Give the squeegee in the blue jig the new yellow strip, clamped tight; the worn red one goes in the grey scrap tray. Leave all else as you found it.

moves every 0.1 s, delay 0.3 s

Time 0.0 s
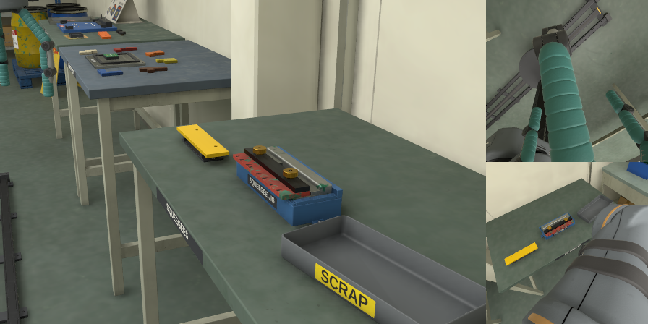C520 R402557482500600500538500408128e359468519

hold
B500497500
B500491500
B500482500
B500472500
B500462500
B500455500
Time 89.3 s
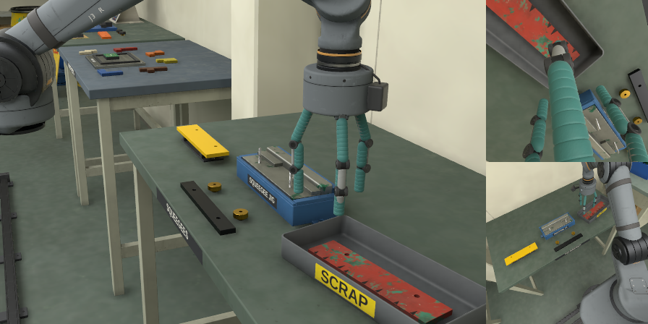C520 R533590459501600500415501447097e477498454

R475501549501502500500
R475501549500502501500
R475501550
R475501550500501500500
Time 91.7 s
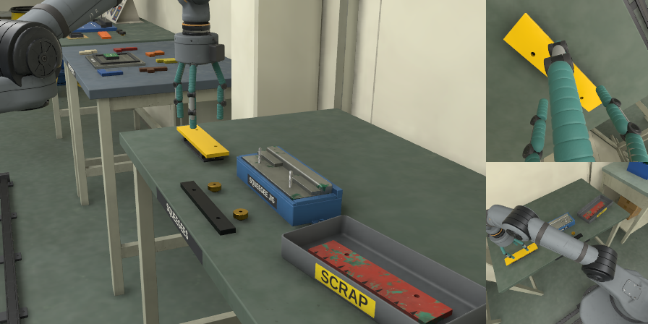C520 R470597587499600499408499461097e443510536

R501500500
hold
R500501500
R498506500
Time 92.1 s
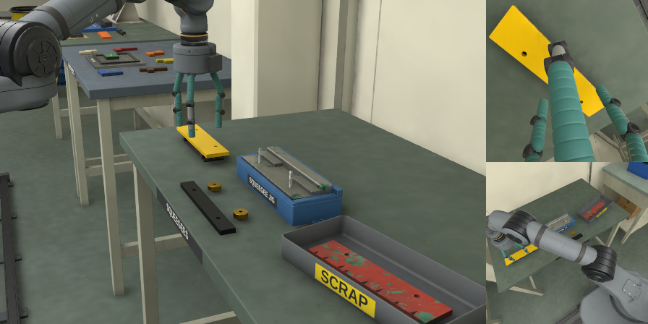C520 R470602589500600500407500462097e443514539

R495511501
R496515501
R498515500
R501509500
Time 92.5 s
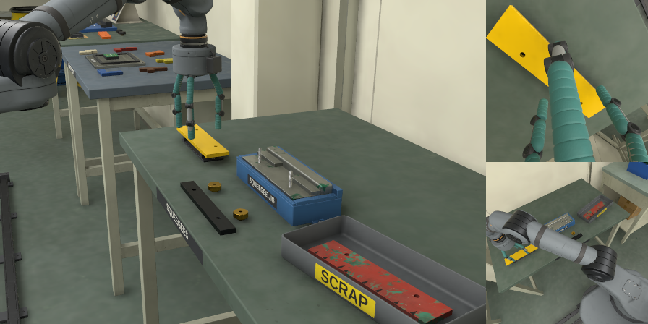C520 R470603589500600500407500462097e443514539

R502502501
R502500501
hold
hold
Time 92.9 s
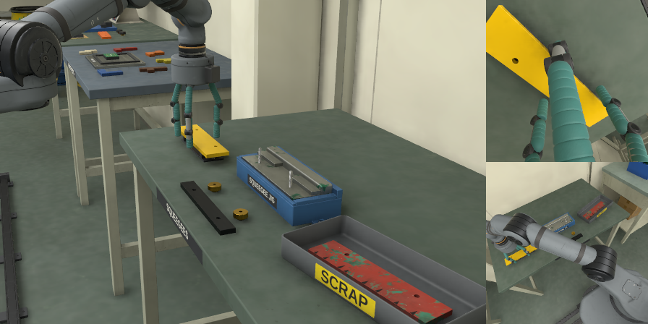C520 R469608589500600500407500462097e443516540

R500500500500500500471
hold
hold
hold
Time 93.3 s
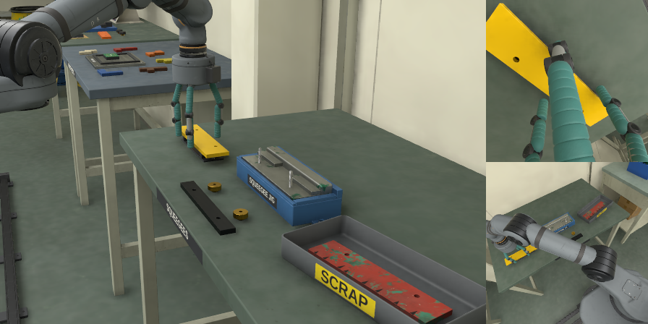C520 R469608589500600500408500462097e443517540

hold
hold
hold
hold
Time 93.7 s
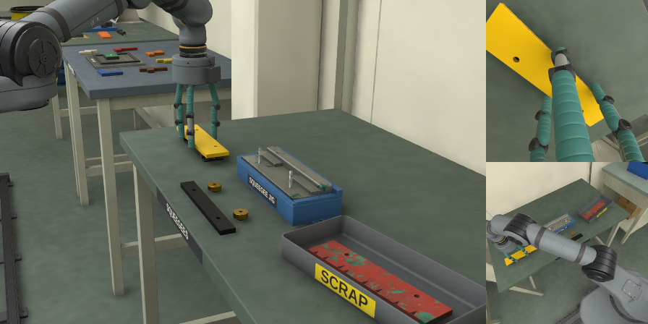C520 R469608589500600500407500462078e443517540

hold
hold
R500494500
R500486499
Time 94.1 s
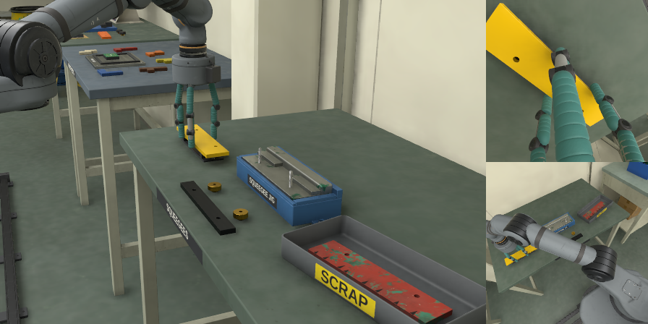C520 R469608589500600500407500462077e443517540

R501473498
R502463495
R509461483
R517467469
R523480458
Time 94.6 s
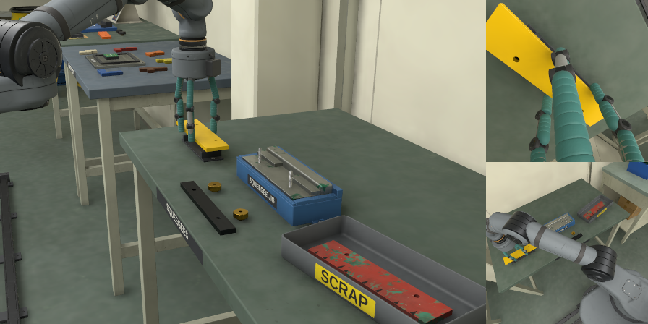C520 R470603589500600500408500462077e442513539

R525492453
R526499452
R526500452e518488465
R526499451
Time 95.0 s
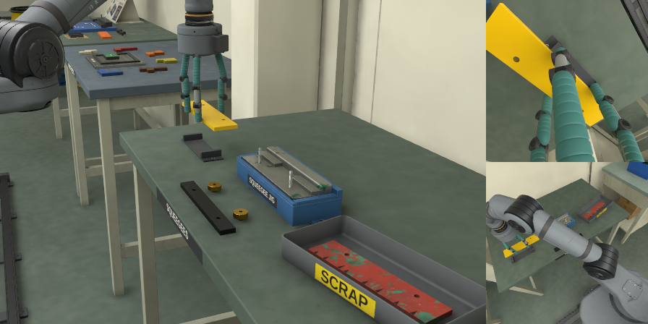C520 R476589577500600501408501462077e445501528

R526499451
R526499452
R526500452
R527499451
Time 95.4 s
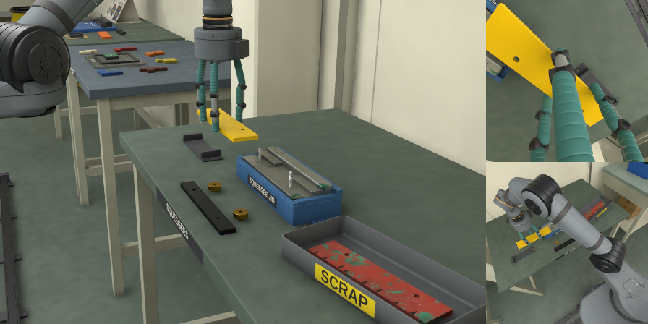C520 R485589559500600500408500462077e452495513

R527499451
R525499453
R523500457
R517506469
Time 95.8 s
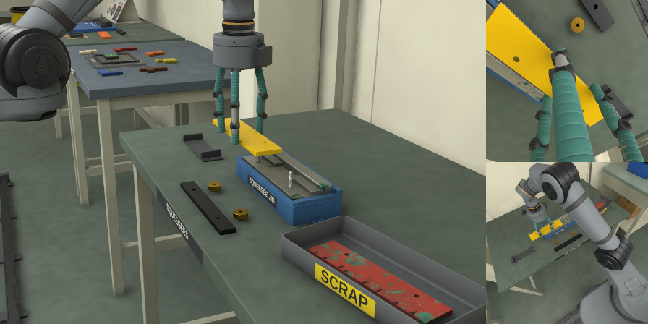C520 R496589538500600501408500462077e457491499

R509512482
R503509494
hold
hold
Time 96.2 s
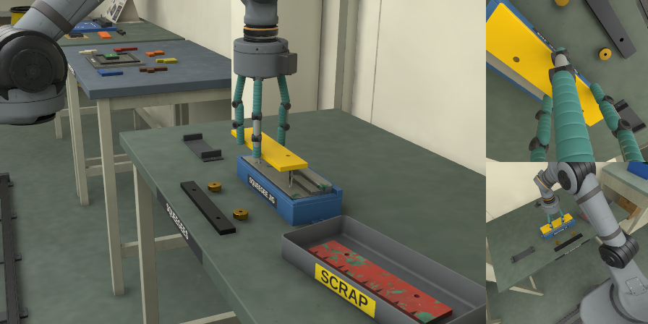C520 R507590517500600501407500462077e463490488

hold
R500500500
R501502499
R501504499
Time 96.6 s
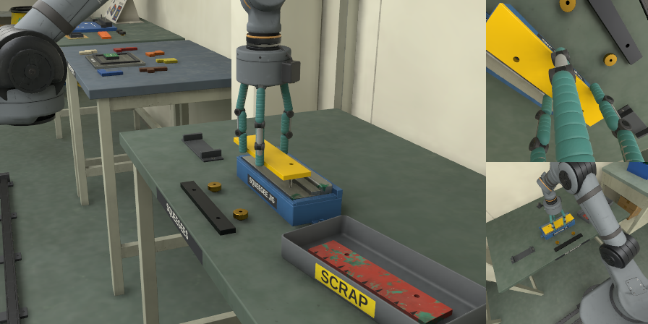C520 R507592516500600500407500462077e464491488

R501503500
R501501501
R500501502
R499500502
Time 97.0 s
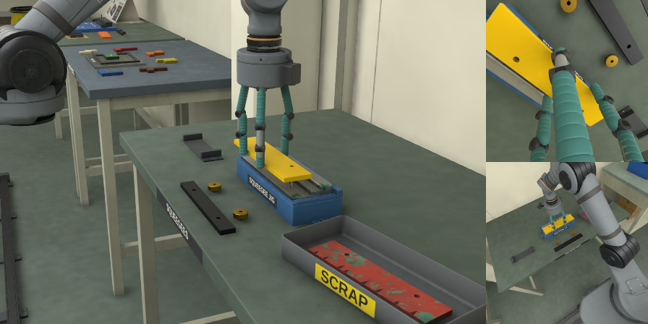C520 R508593515500600500408500462077e464492488

R499500500
R499500499
R499501499
R500503500
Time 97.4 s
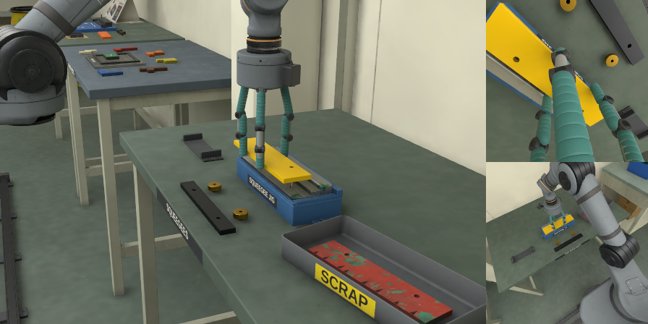C520 R508594516500600500407500462077e464492488

R501504500
R501505500
R500505500
R499505500
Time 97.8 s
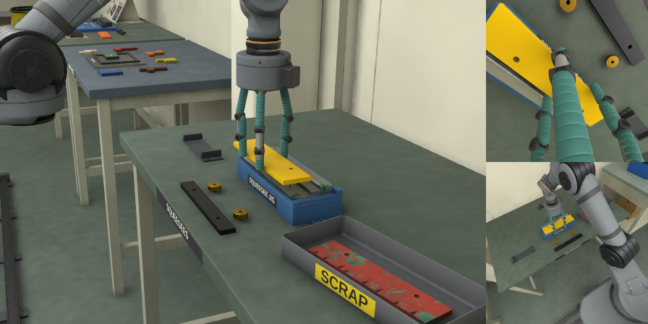C520 R508595516500600500408500462077e464492488

R500505500
R500505500
R500505500
R500505500
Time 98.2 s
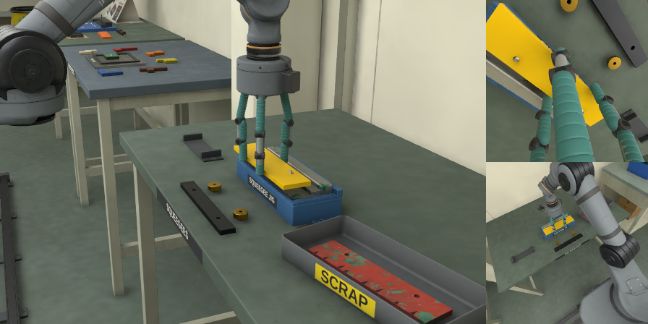C520 R508597516500600500408500462077e465493488

R500505500
R500505500
R500505500
R500504500
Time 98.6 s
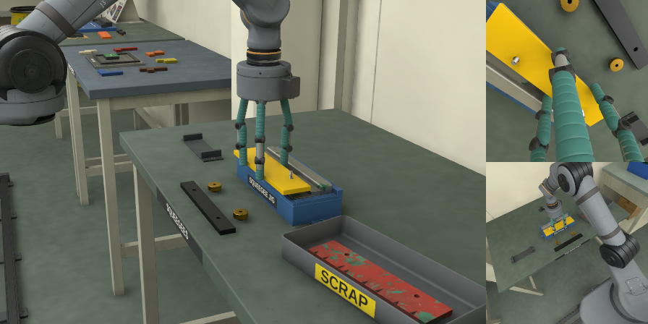C520 R508599516500600500407500462077e466494489

R500502500
hold
hold
R500501500500500500510
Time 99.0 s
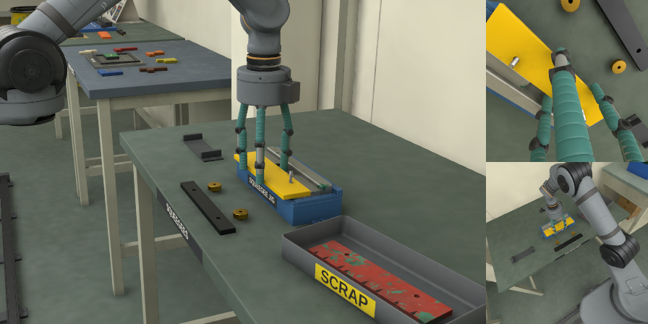C520 R508601516500600500407500462077e466495489

R500501500500500500509
hold
hold
R500495500
R500486500
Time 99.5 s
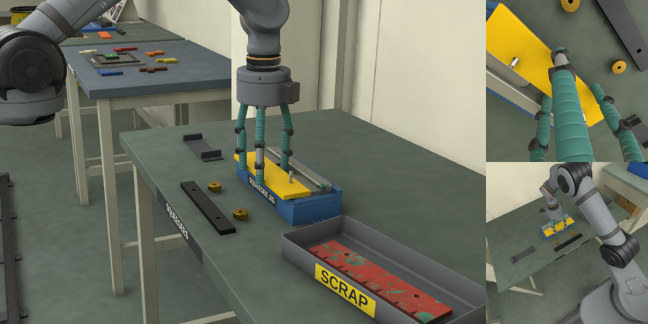C520 R508602516500600500407500462079e467495489

R497478498500500500472
R490474495
R479479490
R467491484
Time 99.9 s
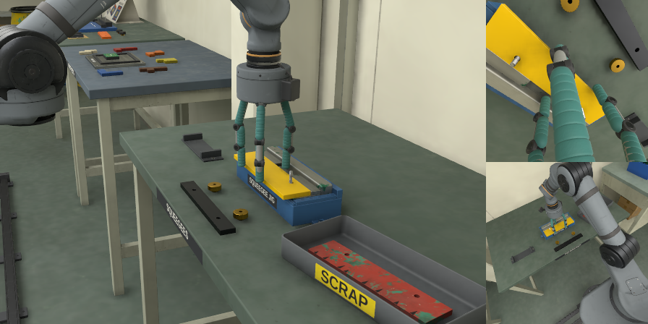C520 R508599516500600500407500462086e466494489

R459503480
R456508478
R459514480
R466525483
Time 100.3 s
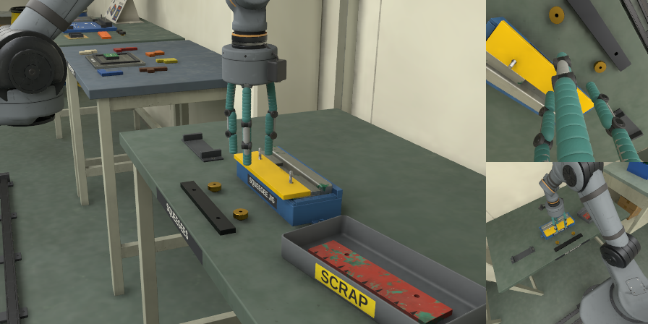C520 R499591512501600501407501462058e458485484

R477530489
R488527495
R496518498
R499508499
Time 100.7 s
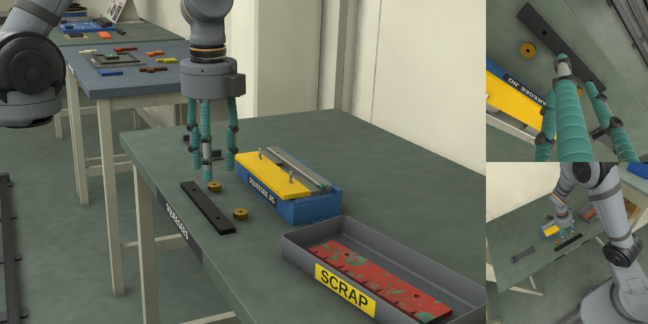C520 R482598504501600501407501462058e451480480

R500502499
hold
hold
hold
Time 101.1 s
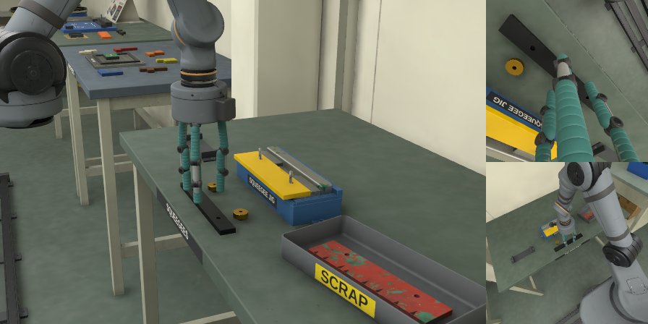C520 R479606502500600500407500462058e454483483

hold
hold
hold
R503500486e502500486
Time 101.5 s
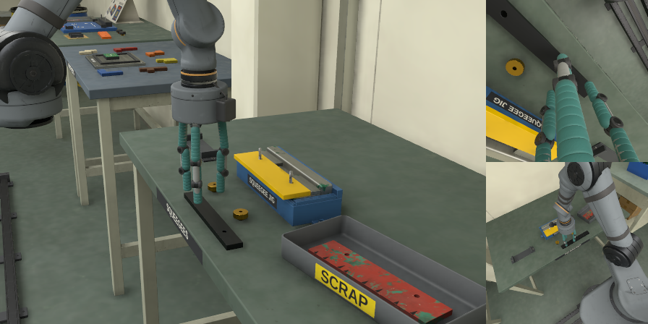C520 R479606502500600500407500462058e454483483

R506501471
R507506465
R506511471
R503515484
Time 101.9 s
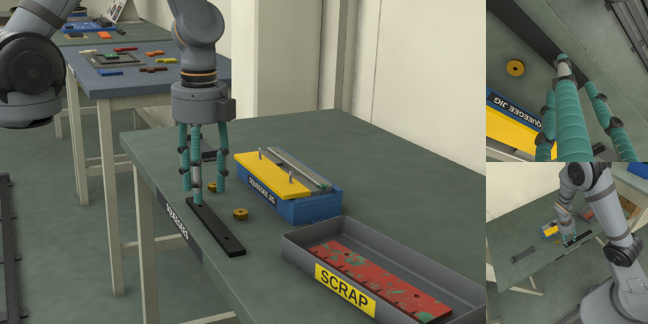C520 R479606501500600500407500462058e454483481

R501514495
R500509500
R501503501
R501500500500499500500
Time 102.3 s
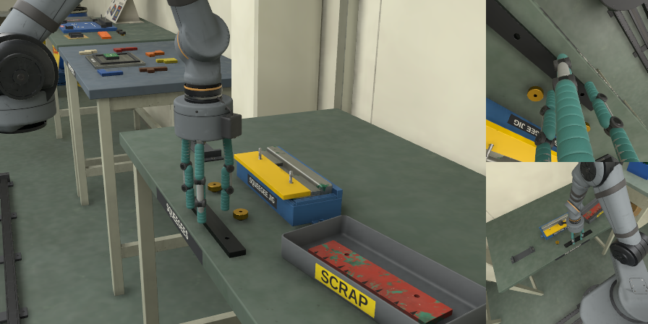C520 R482610489500600501407500462058e458485474

hold
R500500500
R500500501500500500476
hold
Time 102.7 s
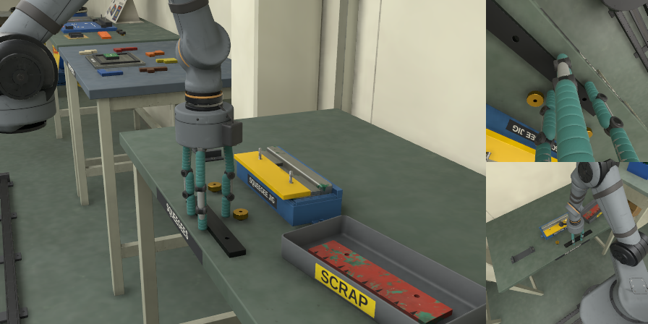C520 R482612489500600500407500462058e460486474

R500500500
hold
hold
hold
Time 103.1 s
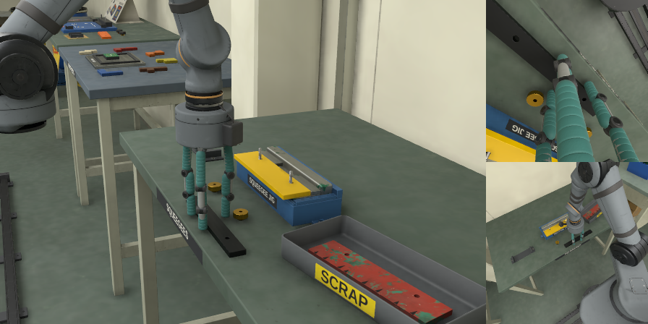C520 R482612489500600500408500461054e460486474

hold
hold
hold
hold
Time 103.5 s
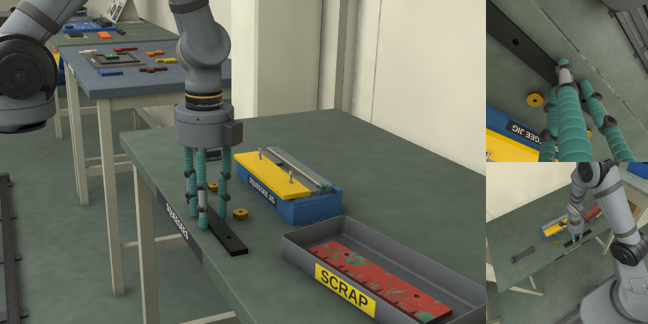C520 R482612489500600500408500461043e460486474

R500494500
R500486500
R500473500
R501461501
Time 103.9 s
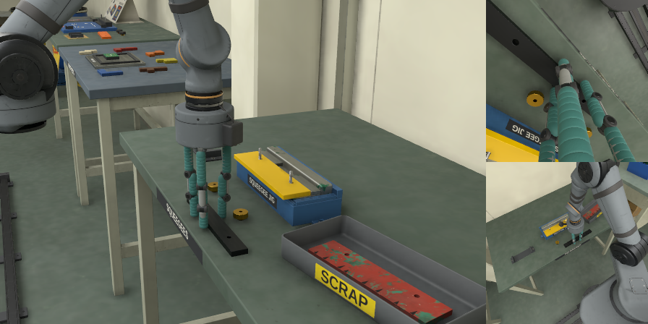C520 R482612489500600500408500461042e460486474

R506454507
R513455516
R524469528
R533485537
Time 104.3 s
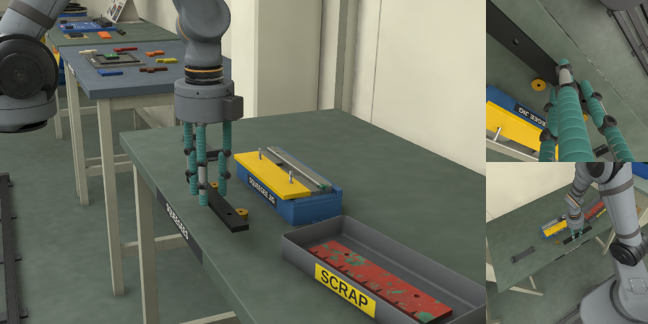C520 R482599489500600501408500461042e453480471

R537496542
R537499543500501499500
R535499541
R532500538
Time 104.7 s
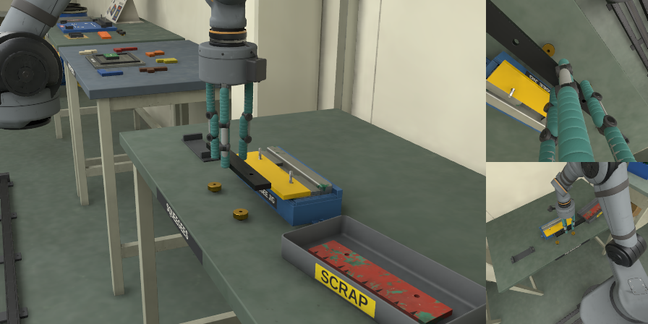C520 R493588501499600500408499461042e452479474

R524506527
R514512516
R506509506
R502502501
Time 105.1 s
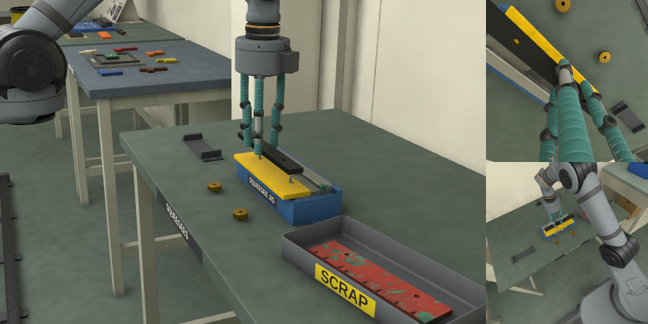C520 R508588518499600500407499462042e462490488

hold
hold
R500500500
R500502500
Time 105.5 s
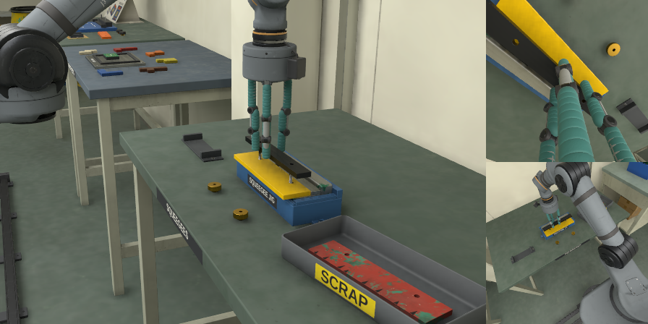C520 R510591520500600500407500462042e465494491

R500504499
R500503500
R501501501
R500500501
R499500501
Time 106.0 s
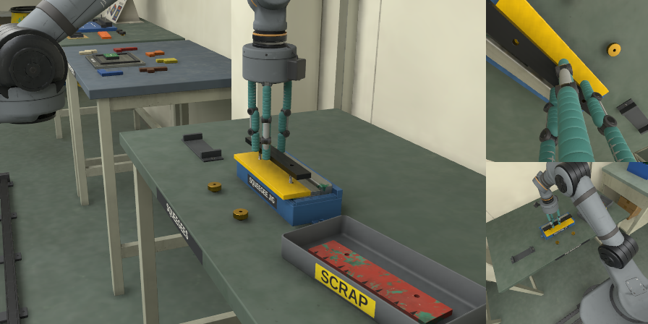C520 R510592520500600500407500462042e466494491

hold
R499500499
R499502499
R500503499
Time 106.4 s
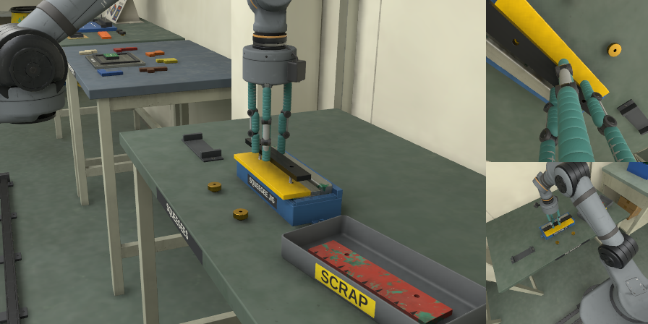C520 R510593521500600500407500462042e466494491

R501504500
R501505500
R500505500
R499504500
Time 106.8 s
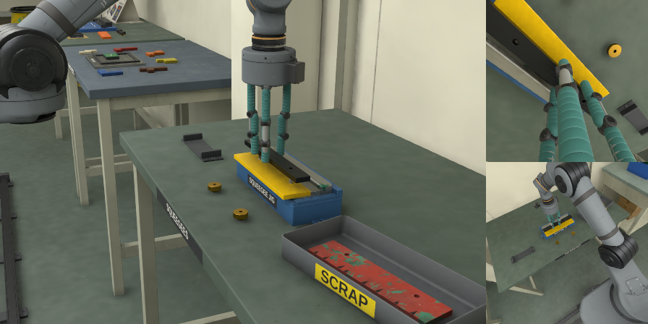C520 R510594521500600500407500462042e466495491

R500504500
R500505500
R500505500
R500505500
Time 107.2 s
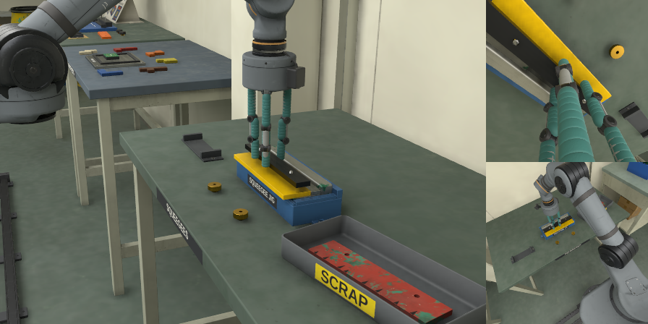C520 R510596521500600500407500462042e466496492

hold
R500501500
hold
hold
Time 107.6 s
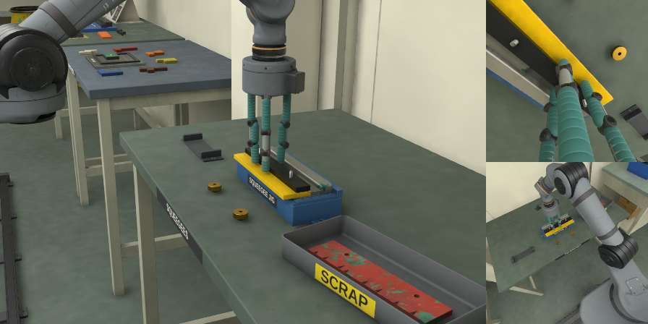C520 R510598521500600500407500462042e467497492

R500500500
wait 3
R500500500500500500510
R500500500500500500509
hold
hold
R500498500
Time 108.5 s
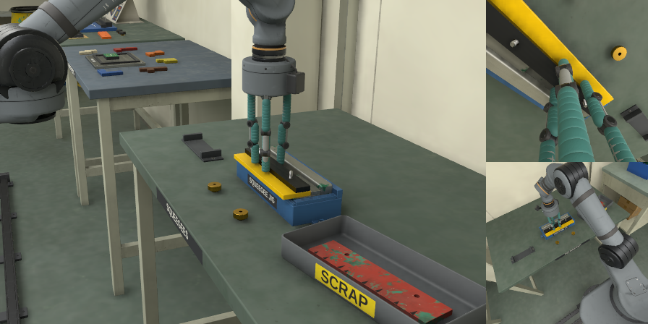C520 R510598521500600500407500462044e467497492

R500493500
R499486498500494500494
R496479491500478500500
R492479480500463500500
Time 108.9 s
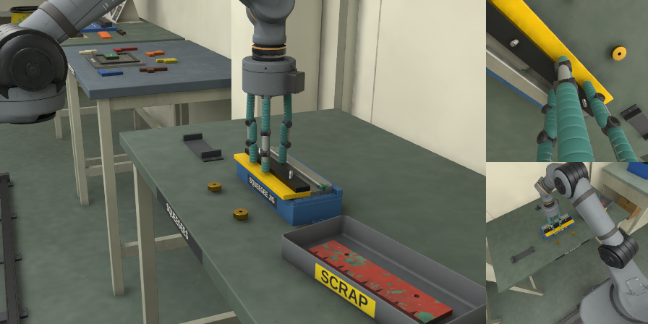C520 R510598521500600500407500462052e467496492

R486489465499454500500
R481499455499450500500
R479506452500447501500
R481513455500446501500
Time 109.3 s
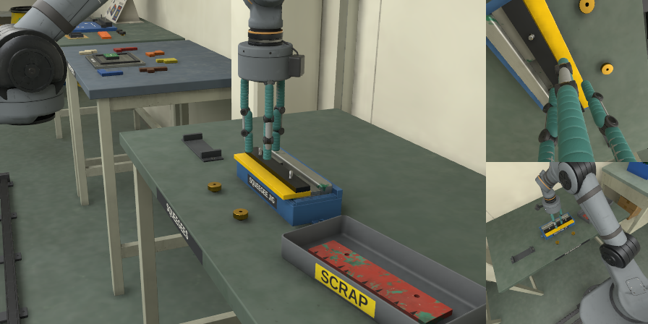C520 R508590515500600500428501430046e464491488

R485523465499446501500
R490530478499450501500
R495530490499461501500
R498524496500474501500
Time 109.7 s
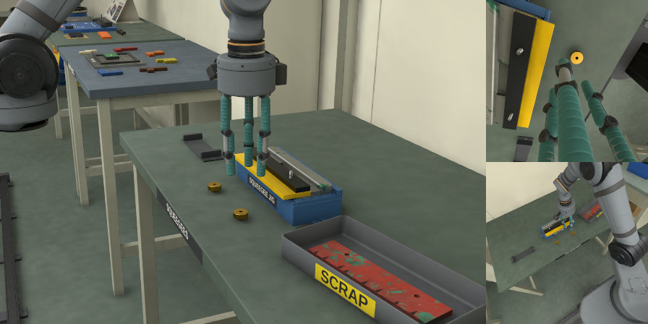C520 R499594495501600500498500400046e458484474

R499513499500488500500
R500503500500497500500
R500499500
hold
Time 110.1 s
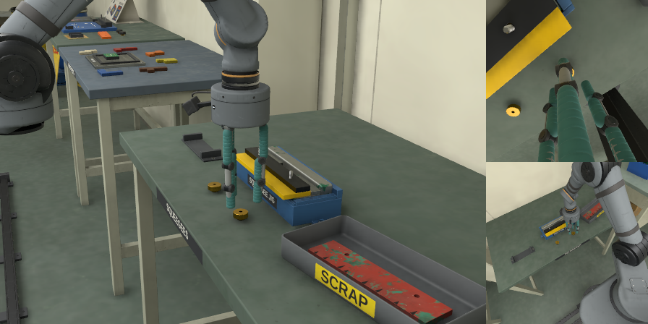C520 R497605491500600500548500412046e462488472

R500502500500499500500
R501506500500495500500
R501510501500488500500
R501512501500478500500
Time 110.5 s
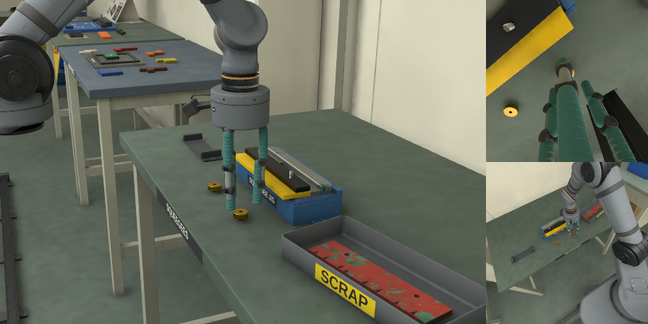C520 R497605491500600500548500413046e462488472

R500512500500473500500
R500510500500476500500
R500507500500483500500
R500503500500492500500
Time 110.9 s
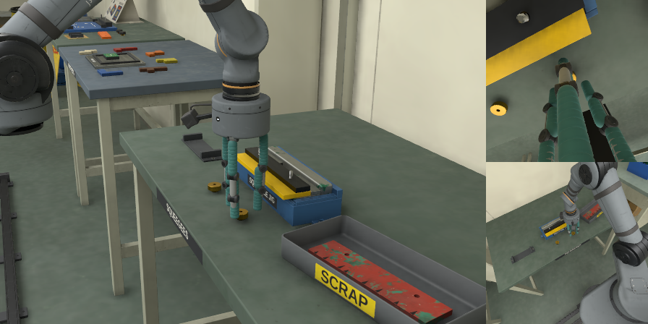C520 R497610491500600500568500426046e464491473

R500501500500498500471
hold
hold
hold
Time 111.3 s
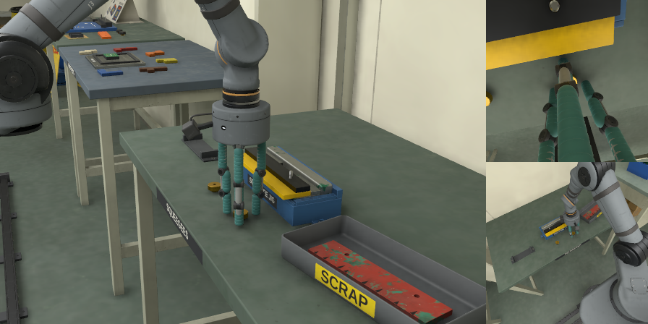C520 R497612491500600500582500442046e465493473

hold
hold
hold
hold
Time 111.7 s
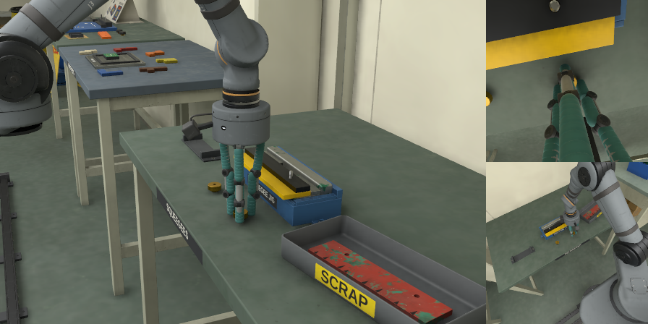C520 R497612491500600500581500442026e466493473

hold
hold
R500495500
R500488500500497500500
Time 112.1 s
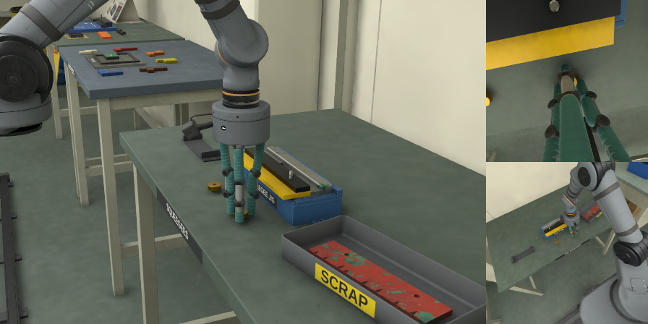C520 R497612491500600500581500442025e466493473

R500476500500481500500
R501465500500463500500
R504460502500452500500
R508461505500446500500
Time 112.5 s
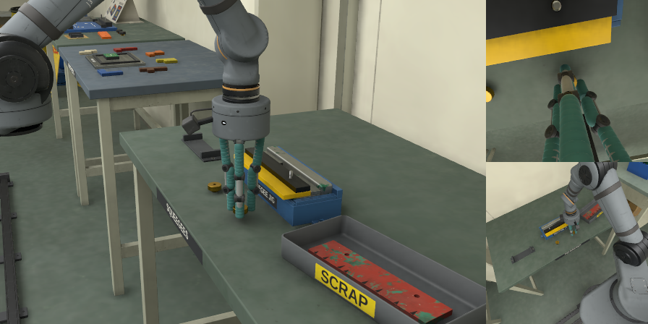C520 R497609491500600500584500446025e464491473

R517470510499444500500
R526480515499444500500
R535491519499444501500
R539498522500446500500
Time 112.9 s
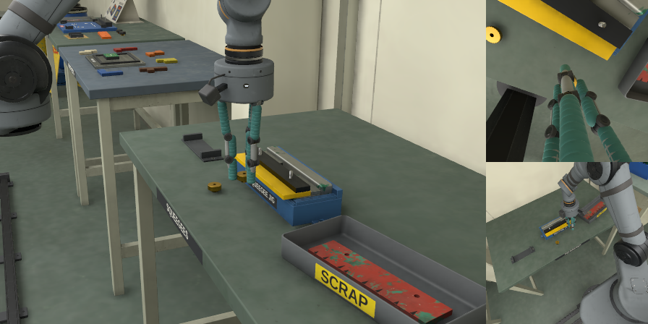C520 R500592493501600500599499516025e458484469

R534502519500457499500
R524502513500470499500
R512500506500484499500
R504500502501494499500
